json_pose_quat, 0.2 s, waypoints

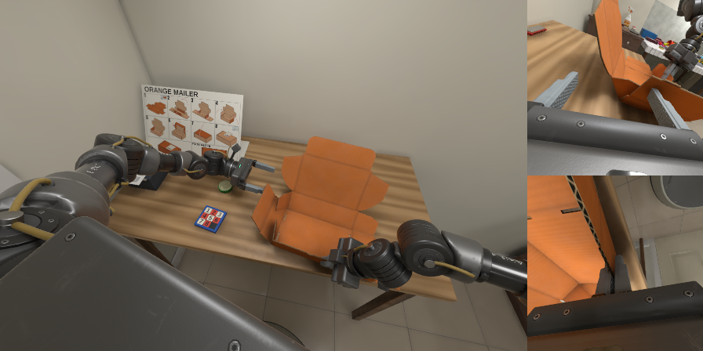R 399 -25 43, 13 44 -89, -98 -10 -19, 2. L 564 244 93, 20 -97 -14, -97 -21 14, 108. Base. Head 27 49. Camera 120 36 687, 58 29 -76, 45 -89 0
{"right": {"position": [0.399, -0.025, 0.043], "rotation": [0.214, -0.735, 0.636, 0.099], "gripper": 0.002}, "left": {"position": [0.564, 0.244, 0.093], "rotation": [0.452, 0.616, -0.434, 0.477], "gripper": 0.108}, "base": [0.000, 0.000, 0.000], "head": [0.469, 0.861]}

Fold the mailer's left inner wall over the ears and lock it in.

{"right": {"position": [0.401, -0.024, 0.040], "rotation": [0.196, -0.737, 0.637, 0.112], "gripper": 0.000}, "left": {"position": [0.575, 0.197, 0.108], "rotation": [0.440, 0.626, -0.439, 0.471]}}
